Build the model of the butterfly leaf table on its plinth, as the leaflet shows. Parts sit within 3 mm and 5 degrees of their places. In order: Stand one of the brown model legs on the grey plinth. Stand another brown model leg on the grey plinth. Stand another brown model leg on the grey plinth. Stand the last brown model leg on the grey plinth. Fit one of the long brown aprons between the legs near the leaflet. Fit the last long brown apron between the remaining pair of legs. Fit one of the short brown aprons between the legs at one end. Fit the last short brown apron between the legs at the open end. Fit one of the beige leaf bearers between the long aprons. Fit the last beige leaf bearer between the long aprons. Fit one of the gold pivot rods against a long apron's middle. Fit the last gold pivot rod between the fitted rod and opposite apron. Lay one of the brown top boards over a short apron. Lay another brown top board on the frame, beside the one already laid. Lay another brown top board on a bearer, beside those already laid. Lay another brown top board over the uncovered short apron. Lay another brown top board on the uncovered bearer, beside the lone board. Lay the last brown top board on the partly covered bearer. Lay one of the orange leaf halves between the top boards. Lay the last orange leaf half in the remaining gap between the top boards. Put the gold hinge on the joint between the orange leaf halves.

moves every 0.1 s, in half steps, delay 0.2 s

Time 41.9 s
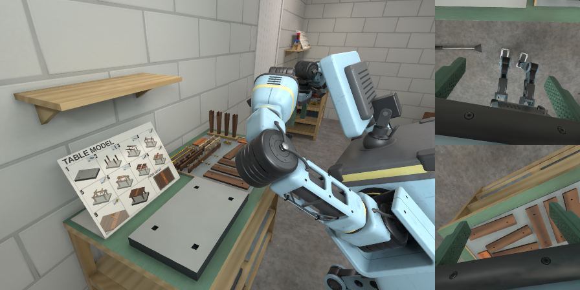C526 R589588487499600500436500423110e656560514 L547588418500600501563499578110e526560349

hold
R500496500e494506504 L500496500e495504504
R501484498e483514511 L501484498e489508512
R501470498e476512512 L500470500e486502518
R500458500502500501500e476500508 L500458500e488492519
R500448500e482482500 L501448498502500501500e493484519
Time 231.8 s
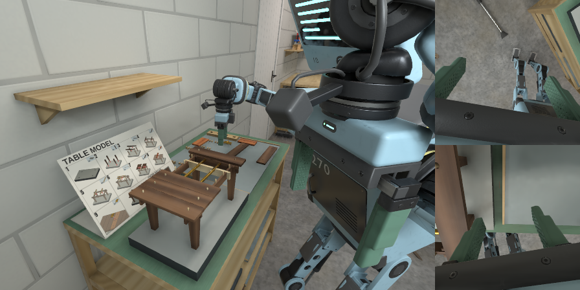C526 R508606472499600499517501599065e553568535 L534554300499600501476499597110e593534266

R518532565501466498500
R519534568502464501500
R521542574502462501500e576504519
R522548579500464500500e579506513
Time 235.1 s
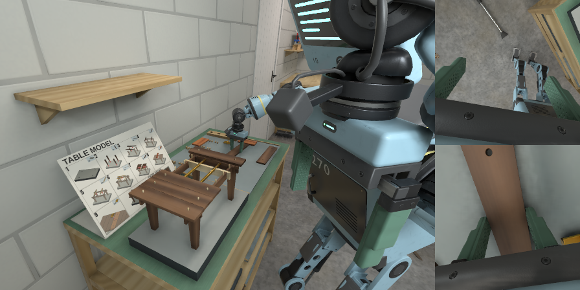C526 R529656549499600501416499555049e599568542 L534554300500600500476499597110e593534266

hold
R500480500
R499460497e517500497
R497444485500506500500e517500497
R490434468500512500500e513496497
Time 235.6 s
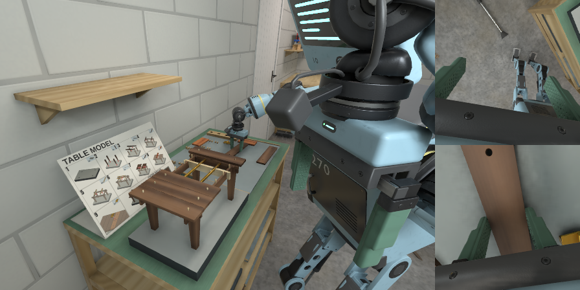C526 R529654549499600501416499555049e599568542 L534554300500600500476499597110e593534266

R482434443498520499500e500494500
R478442424498526499500e486498502
R474444415500530500500e480500503
R474444415500530500500
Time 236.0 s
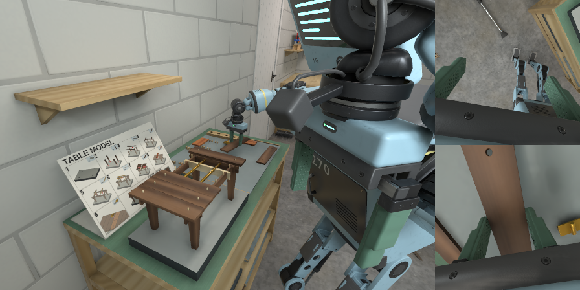C526 R526639537499600500425499566049e601567542 L534554300499600500476499597110e593534266

R474442415498530499500
R474444415498530499500
R474444415498530499500
R474444415498532499500
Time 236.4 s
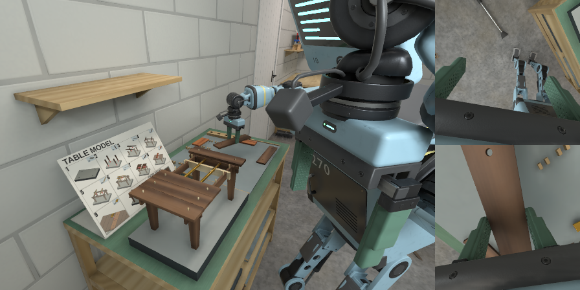C526 R520626519499600500442499581049e594567543 L534554300500600500476500597110e593534266

R474444415500532500500
R472446414500532500500
R473452412500534500500
R473456412498536499500
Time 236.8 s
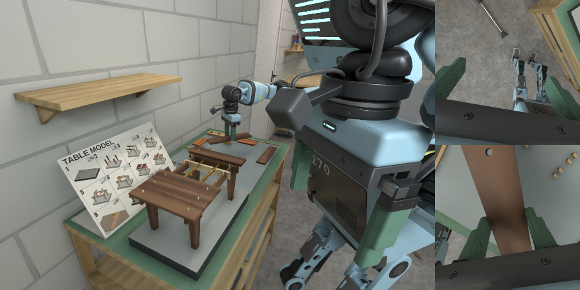C526 R516615502499600500460499592049e583567543 L534554300500600500476500597110e593534266

R472462409498534499500
R471468407500534500500
R470472406500534500500
R469476403500532500500e401492452
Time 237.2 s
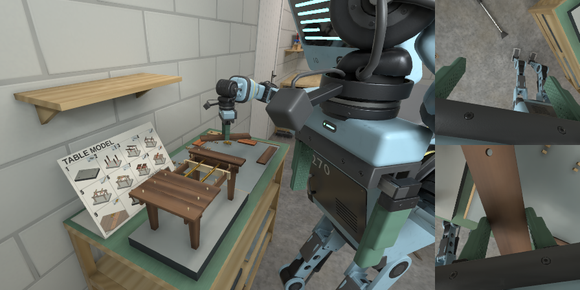C526 R509605480500600500488500599049e558568537 L534554300500600500476500597110e593534266

R470484401500534500500e404486442
R471488400500534500500
R471494400498536499500
R471498400497536501500
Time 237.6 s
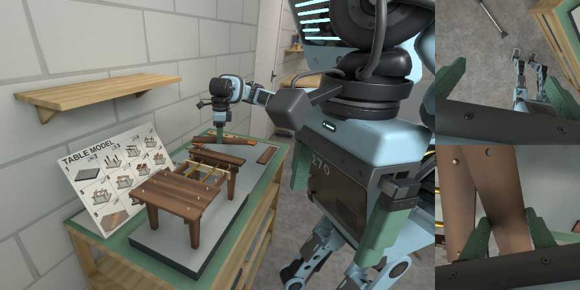C526 R503602461500600500510500599049e541567528 L534554300500600500476500597110e593534266

R470500401499536502500
R471502408499534502500
R481512436500524500500
R490520468500512500500
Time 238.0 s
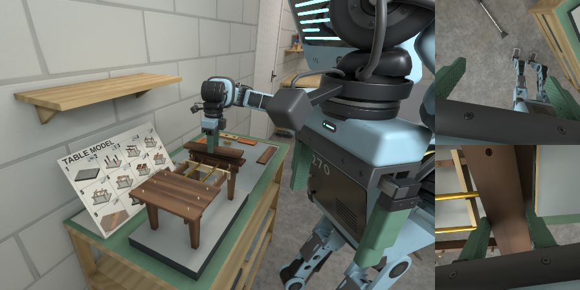C526 R496601437500600500539501592049e521566508 L534554300500600500476500597110e593534266

R497516489
hold
hold
hold
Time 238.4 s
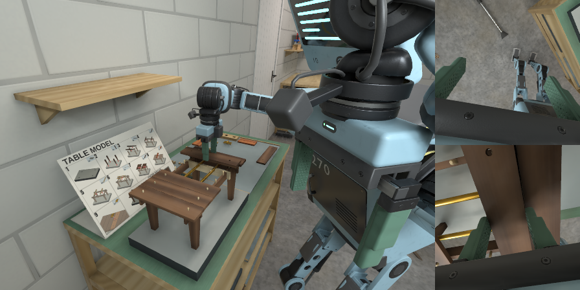C526 R494604433500600500544500590049e518567504 L534554300500600500476500597110e593534266

hold
R499502502500502500500
R499504502500504500500
R500508500500504500500
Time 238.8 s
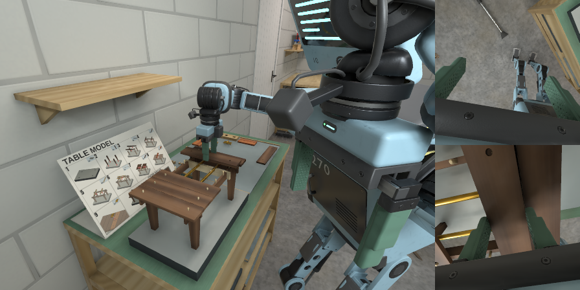C526 R494604433500600500544501590049e518567504 L534554300500600500476499597110e593534266

R500510500
R500512500
R500510500
R501508503
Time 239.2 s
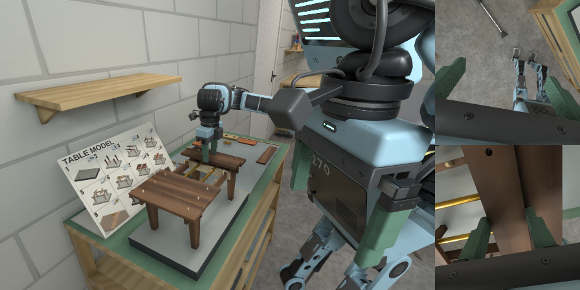C526 R494606433500600500546501589049e518568505 L534554300500600500476499597110e593534266

R503506504e504496506
hold
hold
R500500500
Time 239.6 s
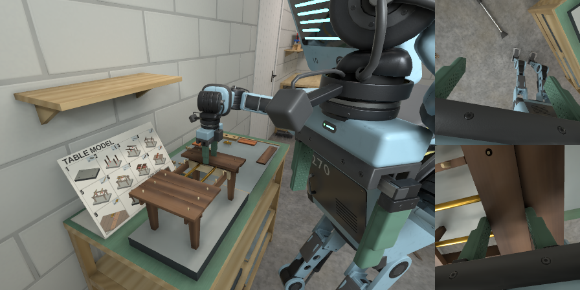C526 R495608434500600499546501589049e519568506 L534554300500600500476499597110e593534266

hold
R500500500500500500513
hold
hold
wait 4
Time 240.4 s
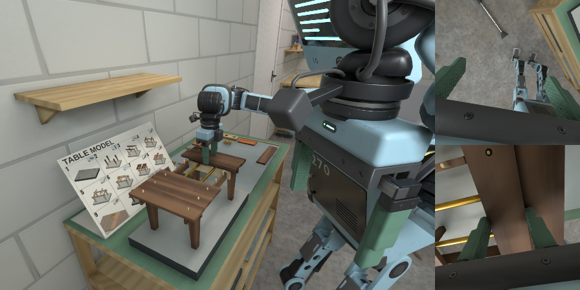C526 R495608434500600499546501589054e519568505 L534554300500600500476499597110e593534266

hold
R499494502
R501472503
R503454511500496500500
R510458537500488500500
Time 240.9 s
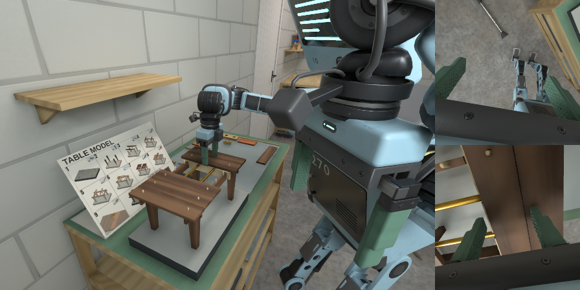C526 R495607434500600499546501589062e519567506 L534554300500600500476499597110e593534266

R518474565500478500500
R522488588500472500500
R526498599500468500503
R527500601500466500500
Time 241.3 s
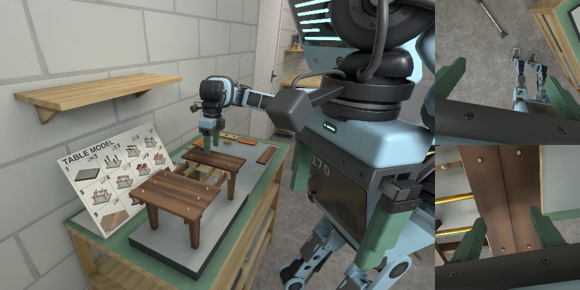C526 R497599444499600499535501594062e526565515 L534554300500600501476499597110e593534266

R528502600500466500500
R530504599501466498500
R535508599501468498500
R538514596500468500500
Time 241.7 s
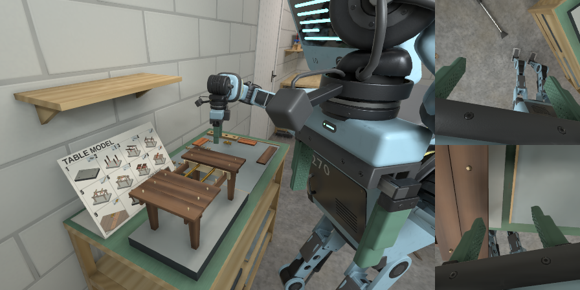C526 R502599463499600499514501599065e540567527 L534554300500600501476499597110e593534266

R546520591502468501500
R550526586502468501500
R554532579501466498500
R559540573501466498500e612504519
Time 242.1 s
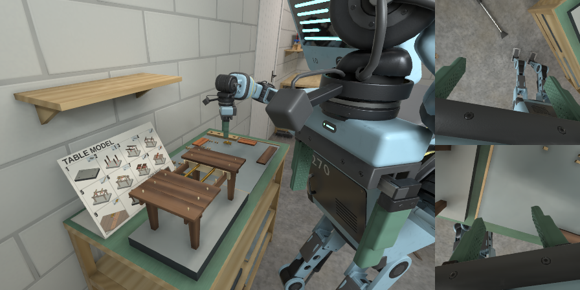C526 R511602484499600499489501599065e562568539 L534554300500600501476499597110e593534266

R562546568500466500500e613508511
R565550562500468500500
R569554558500470500500
R571556554500472500500
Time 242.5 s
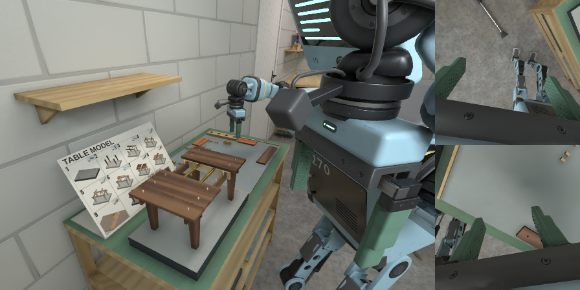C526 R525612502500600499462500592065e593568543 L534554300499600501476499597110e593534266

R570554552500472500500e606502478
R570556552500472500500e596504471
R568556551500472500500e593502467
R570556552502472501500e584498462
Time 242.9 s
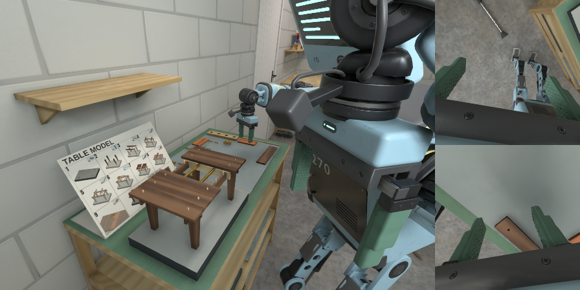C526 R539623512500600499445500584065e611568540 L534554300499600501476499597110e593534266

R570556552502472501500e576498461
R570556552500472500500e567498460
R570556552500472500500e558488462
R568556551500472500500e537458472
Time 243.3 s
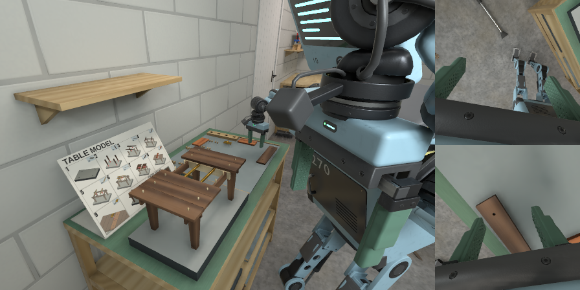C526 R554635524499600500429500570065e630568532 L534554300499600500476499597110e593534266

R566552547500474500500e516438481
R552540538501478498500e500444491
R534526526500486500500e495462497
R514512512500494500500e496482500
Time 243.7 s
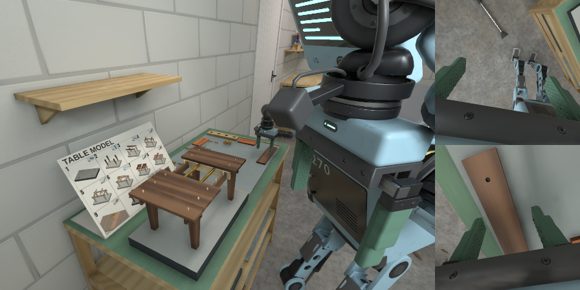C526 R569648534500600499416500554065e638561526 L534554300499600500476499597110e593534266

R505504503e497494501
hold
hold
hold
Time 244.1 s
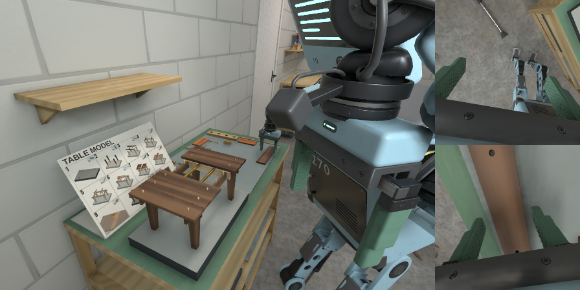C526 R573651538500600500413500549065e637555526 L534554300500600500476499597110e593534266

R500510500e494498504
R500520500502500501500e486496509
R499524502e483494511
R499522502e484494510
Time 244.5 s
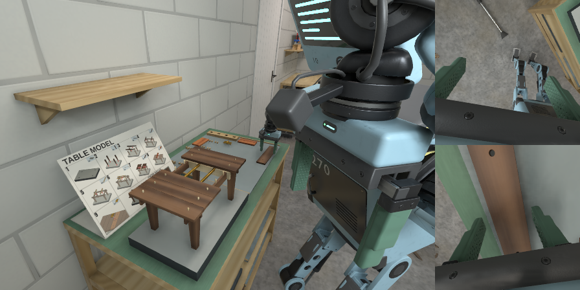C526 R573653538500600500413500549065e637555526 L534554300500600500476499597110e593534266

R500514500e490496506
hold
hold
R500500500500500500475
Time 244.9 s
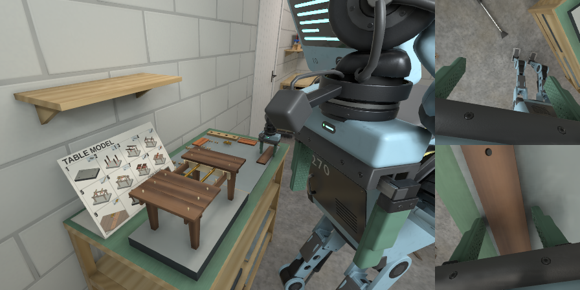C526 R573656538500600501413499549065e634554528 L534554300499600500476499597110e593534266

hold
hold
hold
hold
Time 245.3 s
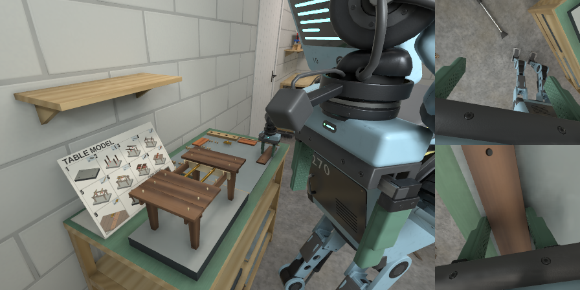C526 R573656538500600501413499549049e634554528 L534554300500600500476499597110e593534266

hold
R500480500e496474495
R498460499e488448494
R486444488500504500500e479434494
R470436476500512500500e479442494
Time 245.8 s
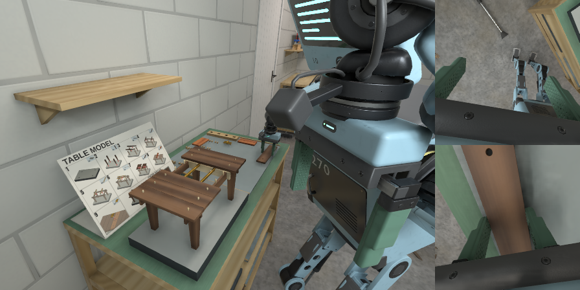C526 R573652538499600501413499549049e632549527 L534554300500600500476500597110e593534266

R449440458500520500500
R433448446500524500500
R426452442500526500500
R426452442497528501500
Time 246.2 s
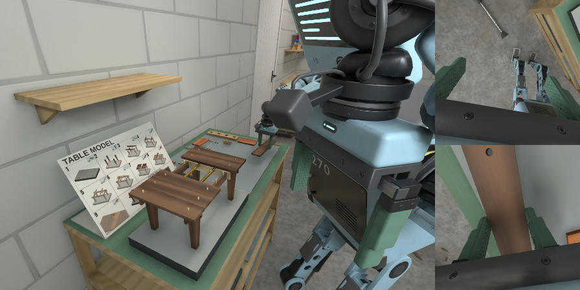C526 R565641531499600501418499558049e628541527 L534554300500600500476499597110e593534266

R426450442497528501500e452512527
R427450440500528500500e444516530
R425452441500528500500e434518529
R425454439500526500500e425520529
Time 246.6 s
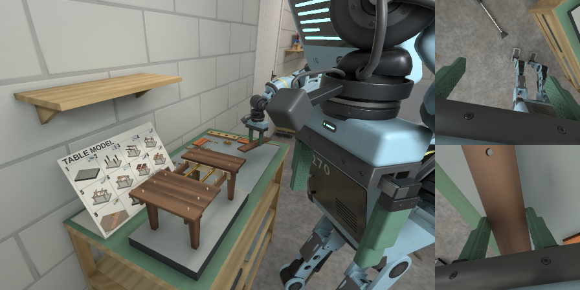C526 R547628517500600501434499575049e615542534 L534554300499600500476499597110e593534266

R425452441500526500500e418524528
R426450442499528502500e414528523
R427452440500528500500e404540520
R428454438500528500500e395552516
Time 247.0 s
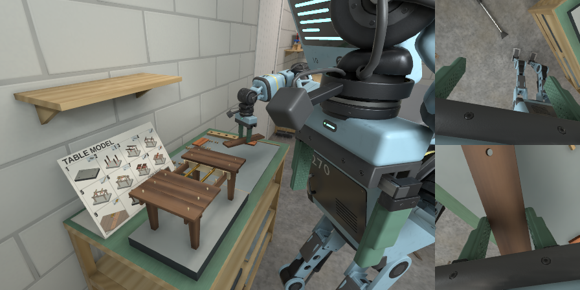C526 R531618504500600500451499587049e597547539 L534554300500600500476500597110e593534266

R429458432500530500500
R431460429499532502500
R436466422500534500500
R442470416500532500500
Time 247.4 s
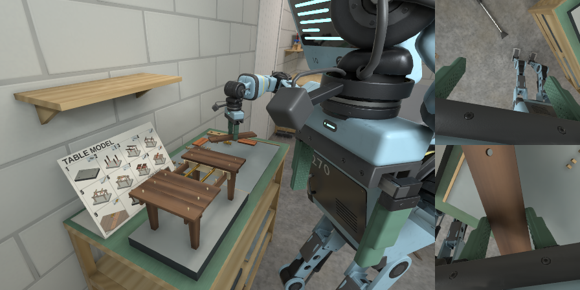C526 R517609491500600500469499595049e579556541 L534554300499600500476500597110e593534266

R446476412500530500500e366582442
R451480407500530500500e380544432
R456484401500530500500e394514430
R463492398500530500500e409492431
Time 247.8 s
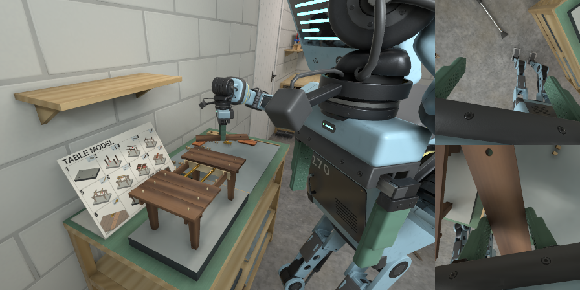C526 R504602471500600500495500600049e543578529 L534554300500600500476500597110e593534266

R467496398500530500500e422478433
R469496399499530502500e433466434
R472500398499530502500e441458431
R472500398499532502500e447452428
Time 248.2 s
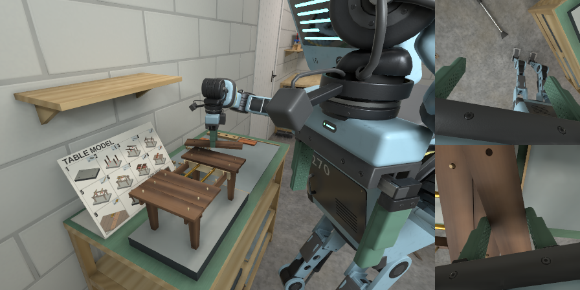C526 R497601451500600500515500599049e529576518 L534554300500600500476500597110e593534266

R472500398499532502500e452454423
R474504406498528499500e458462424
R480512434498520499500e475476449
R491520466497510501500
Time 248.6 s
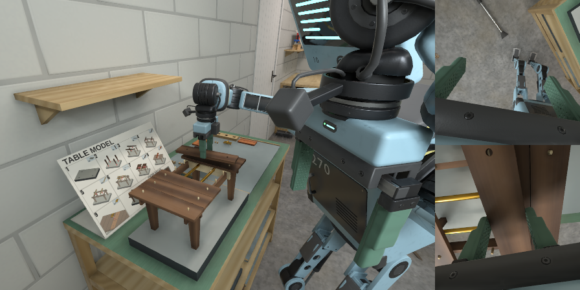C526 R491601429500600501538500593049e516566501 L534554300500600500476500597110e593534266

R497516487
hold
R500500500500500500500
hold
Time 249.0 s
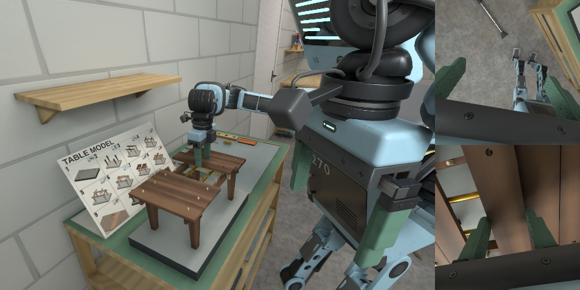C526 R489604422500600499544501590049e513564494 L534554300500600500476500597110e593534266

hold
R500502500500502500500
R498506499501504498500
R498510499501504498500
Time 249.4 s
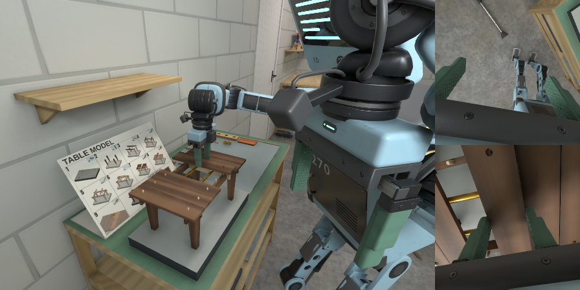C526 R489604422500600500544500590049e513564494 L534554300500600500476499597110e593534266

R500510500
R502510501
R501510503
R501510503
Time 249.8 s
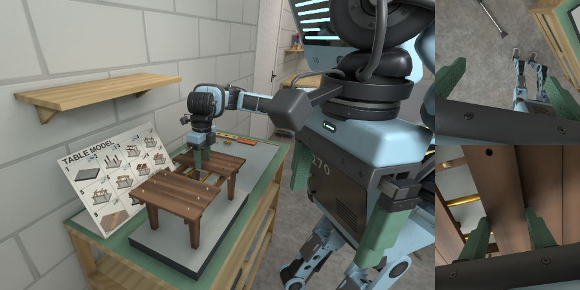C526 R489606422501600500546500589049e513565493 L534554300500600500476499597110e593534266

R501506503
hold
hold
R502500501500500500513
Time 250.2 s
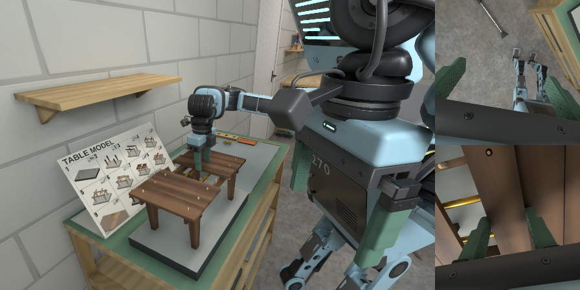C526 R489608422500600500546500589049e513566494 L534554300500600500476499597110e593534266

hold
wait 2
R498498499
R498480499
R501458503
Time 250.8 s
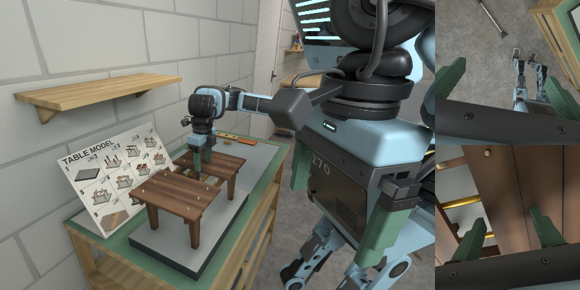C526 R489608423500600500546500589062e513566494 L534554300500600500476499597110e593534266

R502438514
R502434535e514458521
R504454563e530460547
R506484584
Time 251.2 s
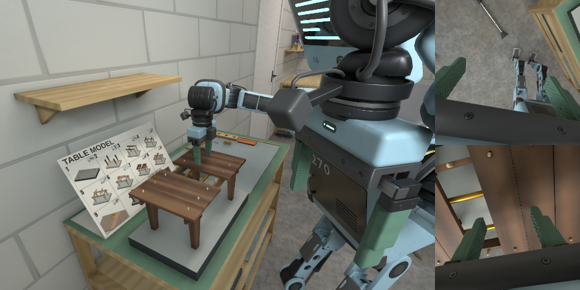C526 R489598425500600500546500589062e514559496 L534554300500600500476499597110e593534266

R506500593
R507510596
R506508593
R507506587
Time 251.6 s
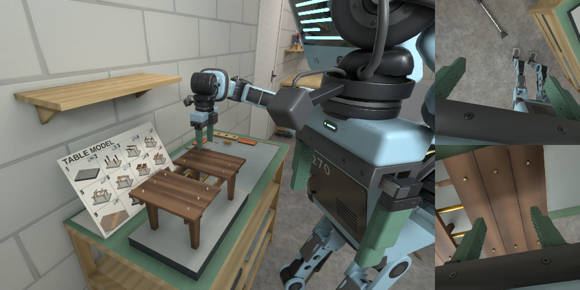C526 R490594440500600500546500589062e521558508 L534554300499600500476499597110e593534266

R507506569
R505504547
R502502523
hold
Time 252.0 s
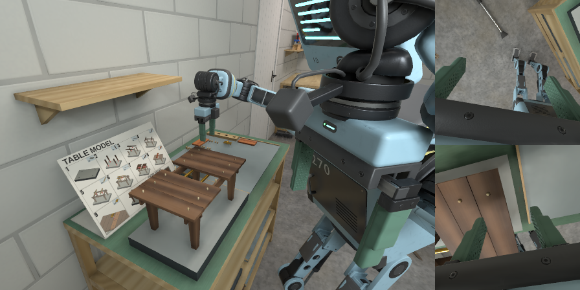C526 R492596458500600500546500589062e532562520 L534554300499600500476499597110e593534266

R500500500
hold
B500499501
B498495506
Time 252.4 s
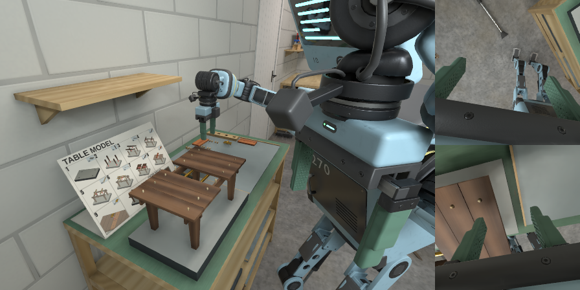C526 R492596461500600500546500589062e534562522 L534554300500600500476499597110e593534266

B494488515
B490480525
B487473533
B486470537
